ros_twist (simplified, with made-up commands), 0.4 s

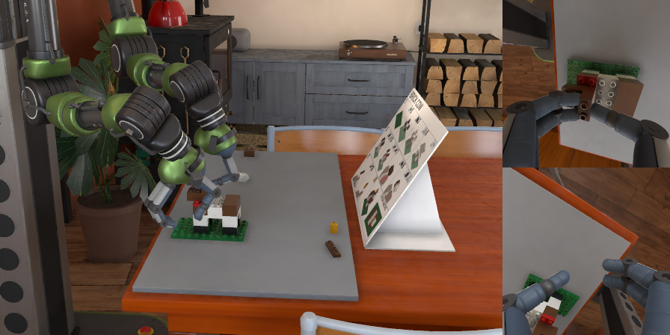R 389 -404 114, 0 0 -100, -82 -58 0, 42, tips 0 -30 129, 12 29 131, -12 29 130. L 401 -215 112, -21 -1 -98, 98 -3 -21, 9, tips 0 12 126, 12 -14 129, -12 -14 130. Base. Camera 606 -1503 610, -8 94 -33, 100 8 0

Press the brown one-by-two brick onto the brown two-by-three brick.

right_twist: {linear: {x: 0.000, y: 0.000, z: 0.000}, angular: {x: 0.00, y: 0.00, z: 0.00}}
right_gripper: {position: 0.041}
right_thumb: {thumb_x: 0.000, thumb_y: 0.000, thumb_z: 0.000}
right_index: {index_x: 0.000, index_y: 0.000, index_z: 0.000}
right_middle: {middle_x: 0.000, middle_y: 0.000, middle_z: 0.000}
left_twist: {linear: {x: 0.005, y: -0.006, z: 0.013}, angular: {x: -0.01, y: 0.00, z: 0.00}}
left_gripper: {position: 0.007}
left_thumb: {thumb_x: 0.000, thumb_y: 0.041, thumb_z: 0.025}
left_index: {index_x: 0.000, index_y: -0.038, index_z: 0.018}
left_middle: {middle_x: 0.000, middle_y: -0.038, middle_z: 0.018}
cmd_vel: {linear: {x: 0.000, y: 0.000}, angular: {z: 0.000}}
